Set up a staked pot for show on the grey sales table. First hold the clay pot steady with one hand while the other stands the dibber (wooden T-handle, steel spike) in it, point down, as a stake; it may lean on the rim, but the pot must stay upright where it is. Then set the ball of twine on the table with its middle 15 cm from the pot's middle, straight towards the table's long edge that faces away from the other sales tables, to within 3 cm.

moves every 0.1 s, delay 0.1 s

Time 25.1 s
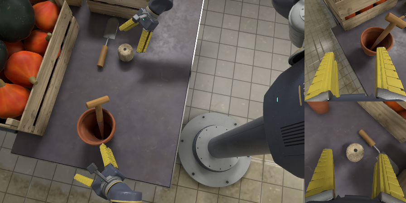C574 R477743393440568457441500581110e574650448 L448716257440564548563500578105e546713182

hold
hold
R495507497
R491516493
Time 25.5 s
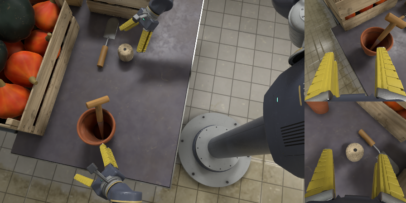C574 R477743393440568457441500581110e573651447 L448716257440564548563500578105e546713182

R487524489
R485527489
R486526490
R488522492
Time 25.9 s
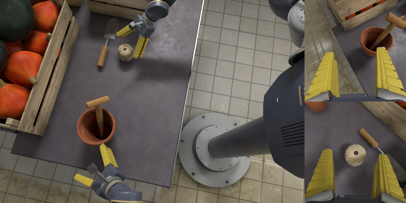C574 R472752389440568457441500581110e567657444 L448716257440564548563500578105e546713182

R490517495
R492515496
R494513497
R495511496
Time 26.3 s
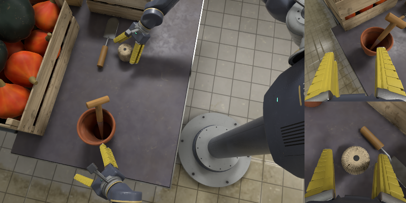C574 R467760385440568457441500581110e563666439 L448716257440564548563500578105e546713182

R496507498
hold
hold
R500500501500500500460
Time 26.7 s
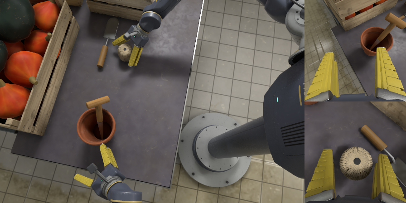C574 R466763384440568457441500581110e562668438 L448716257440564548563500578105e546713182

R500500501500500500460
R500500501500500500460
R500499500500500500460
R500500500500500500465
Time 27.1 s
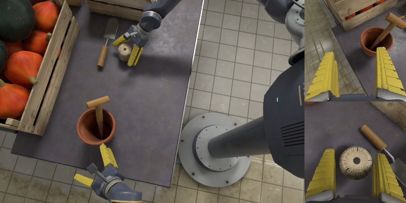C574 R466763385440568457441500581098e562668438 L448716257440564548563500578105e546713182

hold
hold
hold
hold
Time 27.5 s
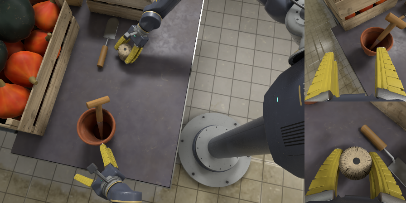C574 R466763385440568457441500581068e562668438 L448716257440564548563500578105e546713182

hold
R500493498
R500488497e486476502
R500485497e479467501
